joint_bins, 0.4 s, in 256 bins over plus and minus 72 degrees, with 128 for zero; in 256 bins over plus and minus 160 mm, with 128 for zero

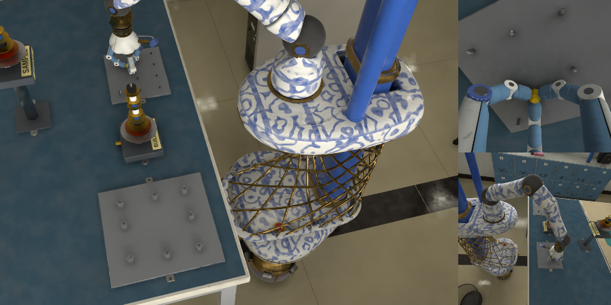R joints 29 50 -4 89 4 41 -74, 506 -273 809, 1 0 -100, 77 64 0, 12, tips 0 -13 133, 12 7 133, -12 7 133. Torso joints 530. Base. Camera 531 942 2028, -17 -55 -82, -97 25 3

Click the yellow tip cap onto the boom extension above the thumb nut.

128 128 128 128 128 128 128 0 128 130 125 123 126 124 132 126 124 128 128 128 128
